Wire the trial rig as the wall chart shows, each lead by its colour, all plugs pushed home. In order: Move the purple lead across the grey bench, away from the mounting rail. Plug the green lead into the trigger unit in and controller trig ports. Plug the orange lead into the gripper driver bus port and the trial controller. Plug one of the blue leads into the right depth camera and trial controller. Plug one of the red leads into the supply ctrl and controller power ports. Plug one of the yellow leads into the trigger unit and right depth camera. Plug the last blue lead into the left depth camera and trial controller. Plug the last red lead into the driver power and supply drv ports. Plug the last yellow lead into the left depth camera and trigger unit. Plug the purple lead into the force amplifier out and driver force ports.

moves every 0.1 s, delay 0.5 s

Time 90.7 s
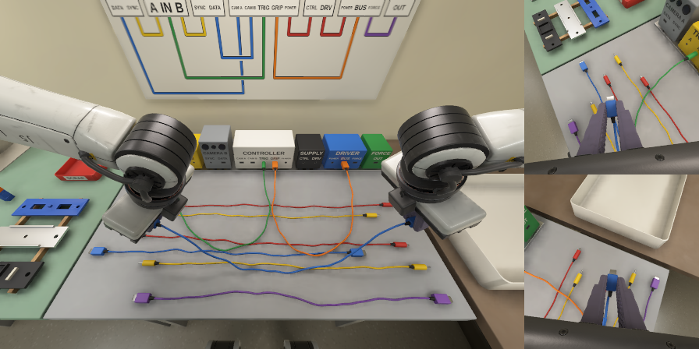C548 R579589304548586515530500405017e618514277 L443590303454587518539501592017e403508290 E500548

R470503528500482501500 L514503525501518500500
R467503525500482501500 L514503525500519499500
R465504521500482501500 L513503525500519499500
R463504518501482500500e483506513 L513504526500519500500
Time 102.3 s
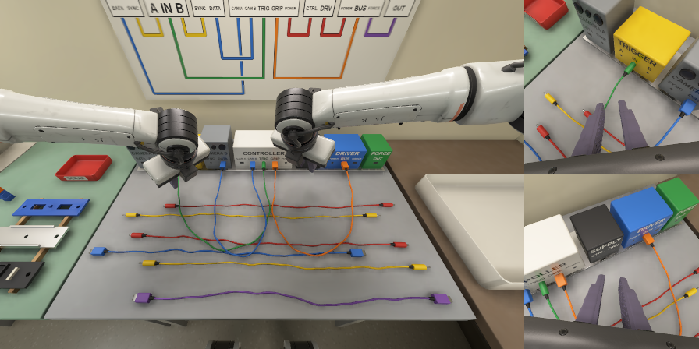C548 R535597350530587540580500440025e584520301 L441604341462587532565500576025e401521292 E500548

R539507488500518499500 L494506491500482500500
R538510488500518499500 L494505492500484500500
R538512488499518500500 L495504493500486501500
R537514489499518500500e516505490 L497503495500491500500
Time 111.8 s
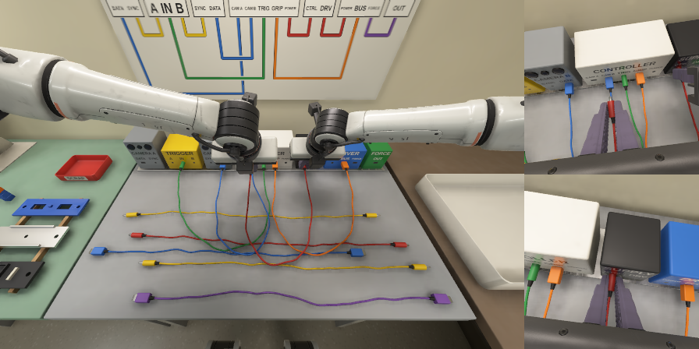C548 R535612366500587549600500500012e596528297 L492597348501586551600499500011e421516300 E500548

R500499501501500500514
R500499501501500500508
hold
hold
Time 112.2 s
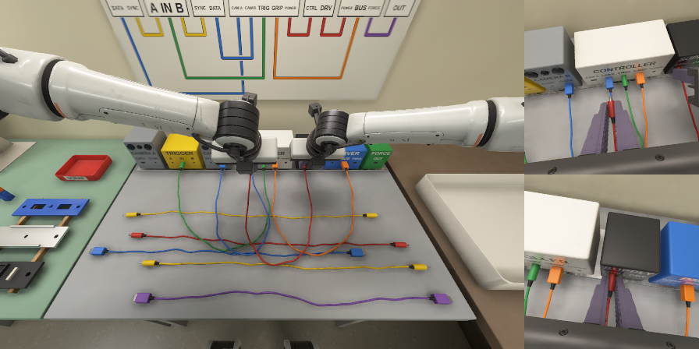C548 R535612366500587550600500500012e596528297 L492597348501586551600499500011e421516300 E500548

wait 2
R500495498
R500485495
R506475492 L505500500
R515469488 L513500500
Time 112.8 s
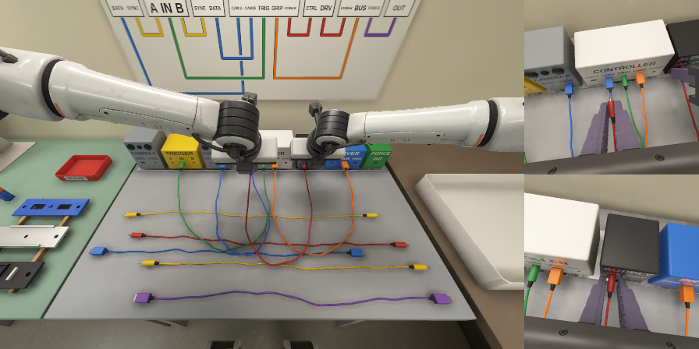C548 R535611366500586550600500500020e596528297 L492597348501586551600499500011e421516300 E500548

R528474484 L524500501
R540486483 L535500502500500501500
R544495484 L542500502
R540497485499500500500 L545501502
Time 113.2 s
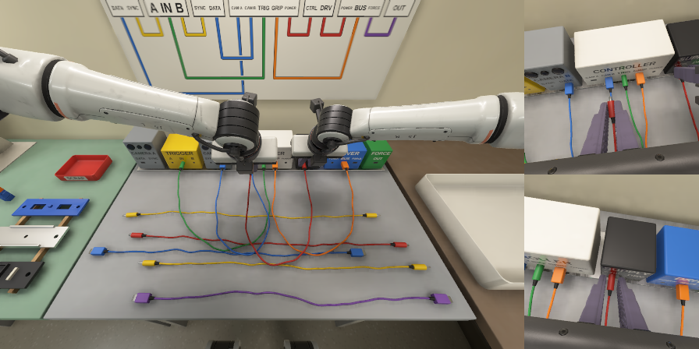C548 R535607365500586550600500500020e597526296 L492597348501586551600499500011e421516300 E500548

R530497488 L539509505
R520498493 L528521510
R511500497 L516528515
L506528518
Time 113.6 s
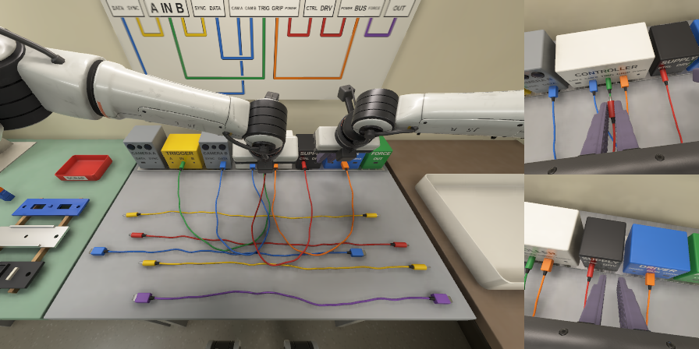C548 R549598358500586551600500500020e610522288 L505597349500586551600500501011e431517303 E500548

L501521519
R499500500500500500500 L499512519
L499505514500500500500
hold
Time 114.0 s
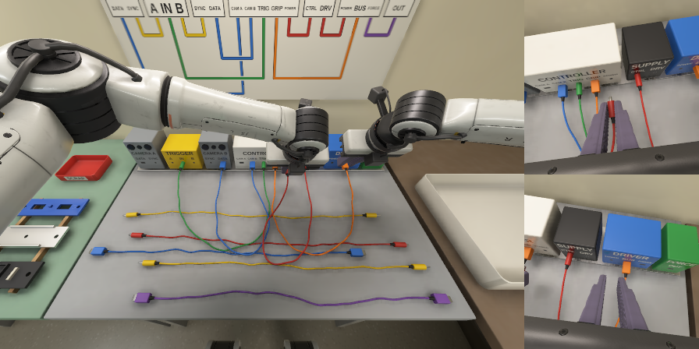C548 R561597354500587550600500501020e621522277 L520605353499586551600500501011e450524304 E500548

L500500501
hold
hold
L499500501
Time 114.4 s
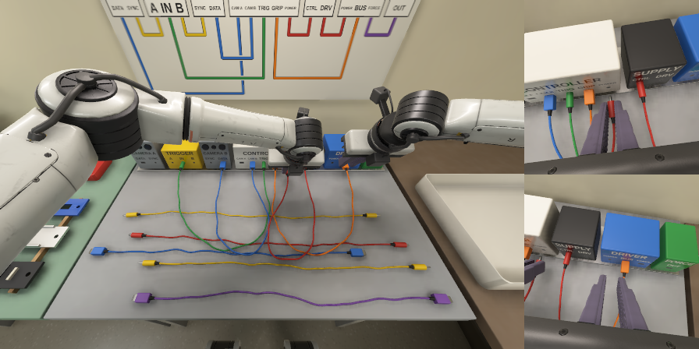C548 R561597354500587550600500500020e621522277 L520611361500586551600500501011e452529304 E500548

L499500502
L499500504
L500500504
L500500504
L500500505
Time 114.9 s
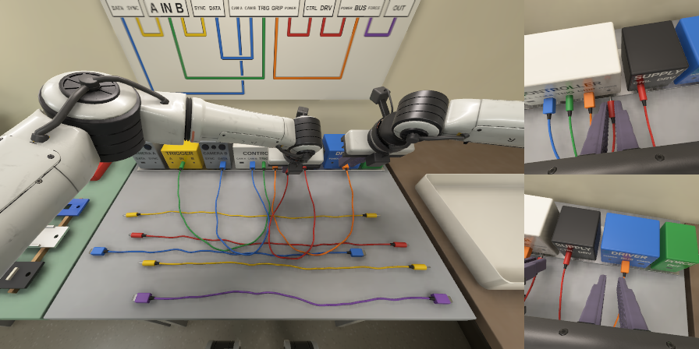C548 R561597354500587550600500500020e621522277 L520611361500586551600500501011e452530304 E500548

L500500506
L501500505
L499499505
L500500506
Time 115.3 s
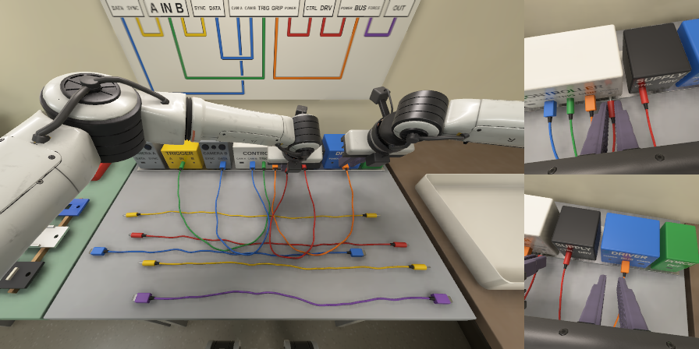C548 R561597354500587550600500500020e621522277 L520611362500586551600500501011e453530304 E500548

L500500508
L500500509
L499500510
L499500511502500500500
